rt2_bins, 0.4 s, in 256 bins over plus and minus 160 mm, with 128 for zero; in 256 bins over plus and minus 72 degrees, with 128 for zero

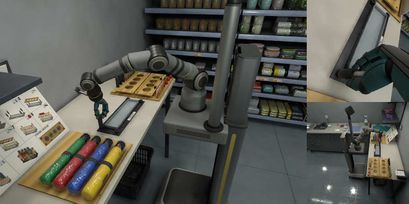R 490 236 941, 11 32 -94, -28 -90 -34, 17, tips 13 25 104, 17 56 105, 3 53 104. Base. Camera -43 963 1524, 28 -82 -51, -95 -31 -2

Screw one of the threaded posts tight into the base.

0 128 128 128 128 128 128 194 124 108 135 129 142 132 127 134 129 128 128 128
